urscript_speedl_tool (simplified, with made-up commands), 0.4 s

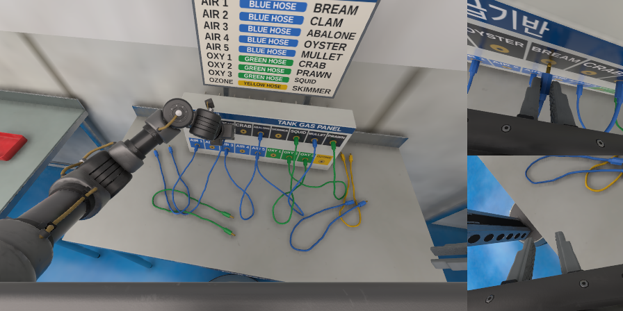R 490 555 97, -53 84 10, 60 29 75, 30. L -34 595 515, 21 82 53, 98 -14 -16, 15. Base. Head 0 54. Camera 789, 0 81 58, 100 0 0

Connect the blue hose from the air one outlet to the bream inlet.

right: speedl(in_tool([0.000, 0.000, 0.000, 0.00, 0.00, 0.00]), a=5)
right: rq_move(186)
left: speedl(in_tool([0.037, -0.001, 0.025, 0.00, 0.00, 0.00]), a=5)
left: rq_move(254)
set_base([0.000, 0.000, 0.002])
set_head([0.00, 0.00])
